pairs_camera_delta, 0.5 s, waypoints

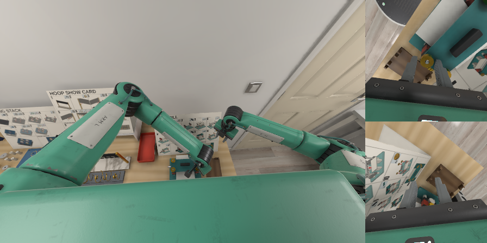R 225 96 715, 0 58 81, 74 55 -39, 37. L 90 263 689, 1 58 82, -55 -68 48, 36. Base. Camera 839, 0 -58 -82

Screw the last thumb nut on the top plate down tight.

R: position x=-1 y=+0 z=+0 | L: position x=-2 y=+0 z=+0 rotation rx=-0.2 ry=-21.8 rz=-31.3 | base forward=+0 left=+0 turn_left=+0.0
